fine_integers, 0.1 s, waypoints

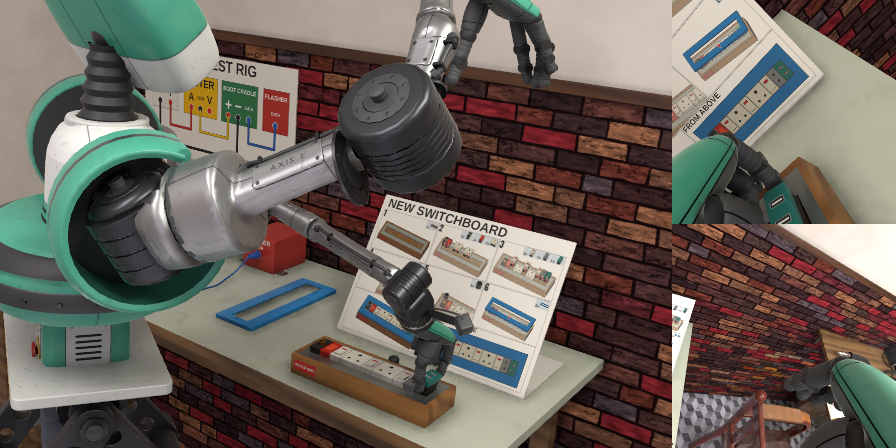R 475 -148 606, 0 0 -100, 100 0 0, 96, tips 15 -12 123, 21 106 124, 4 106 125, -13 107 122, -28 104 102. L 542 39 59, -8 5 -100, -89 -45 5, 20, tips 15 -23 124, 15 -71 125, 6 -45 63, -10 -42 56, -22 -42 51. Base. Camera -129 -1068 744, 38 87 -31, 92 -38 6
47497,-14798,60645,-22214,-22205,-24,9600,1493,-1204,12306,2112,10566,12424,395,10633,12532,-1255,10669,12163,-2814,10436,10223,54155,3888,5882,-26730,16398,1543,1979,1519,-2307,12384,1498,-7111,12534,643,-4461,6264,-989,-4249,5594,-2178,-4155,5125,0,0,0

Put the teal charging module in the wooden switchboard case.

47432,-14743,60614,-22212,-22210,0,9600,1492,-1200,12307,2113,10562,12425,393,10631,12533,-1256,10666,12164,-2815,10434,10224,54155,3888,7282,-26743,16424,1534,484,1577,-3976,11995,1768,-5313,12042,643,-4464,6257,-999,-4270,5561,-2095,-4063,5211,-13,5,-7
